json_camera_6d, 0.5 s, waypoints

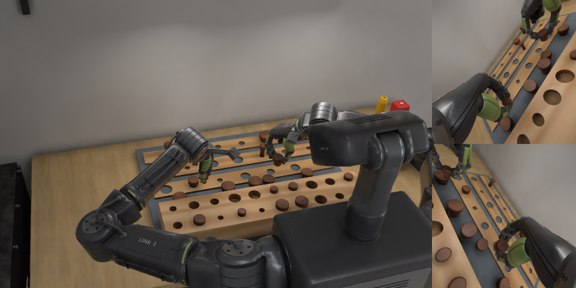R 184 38 1457, -5 77 64, -72 -47 51, 25, tips 15 27 124, 24 66 125, 7 67 125, -9 41 57, -21 41 52. L -33 85 1371, -4 76 65, -18 63 -76, 15, tips 14 -31 124, 24 -61 126, 6 -61 125, -10 -41 57, -22 -41 52. Base. Camera 1035, 3 -79 -61
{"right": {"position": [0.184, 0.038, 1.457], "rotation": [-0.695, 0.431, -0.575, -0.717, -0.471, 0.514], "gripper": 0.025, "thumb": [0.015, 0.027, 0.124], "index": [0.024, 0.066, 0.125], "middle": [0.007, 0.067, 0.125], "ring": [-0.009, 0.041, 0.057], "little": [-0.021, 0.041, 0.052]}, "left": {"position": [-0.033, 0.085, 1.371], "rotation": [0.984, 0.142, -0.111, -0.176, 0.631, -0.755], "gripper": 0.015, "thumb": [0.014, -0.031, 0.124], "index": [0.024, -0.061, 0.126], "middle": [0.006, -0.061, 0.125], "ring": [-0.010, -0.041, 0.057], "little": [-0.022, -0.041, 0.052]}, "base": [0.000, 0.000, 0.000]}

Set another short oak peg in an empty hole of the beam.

{"right": {"position": [0.280, 0.065, 1.388], "rotation": [-0.737, 0.402, -0.544, -0.675, -0.489, 0.553], "gripper": 0.010, "thumb": [0.017, 0.041, 0.120], "index": [0.023, 0.058, 0.123], "middle": [0.006, 0.060, 0.123], "ring": [-0.010, 0.043, 0.056], "little": [-0.021, 0.041, 0.052]}, "left": {"position": [0.009, 0.140, 1.277], "rotation": [0.984, 0.138, -0.115, -0.177, 0.624, -0.761], "gripper": 0.001, "thumb": [0.017, -0.048, 0.119], "index": [0.022, -0.050, 0.123], "middle": [0.006, -0.054, 0.122], "ring": [-0.010, -0.041, 0.057], "little": [-0.021, -0.041, 0.052]}, "base": [0.000, 0.000, 0.000]}
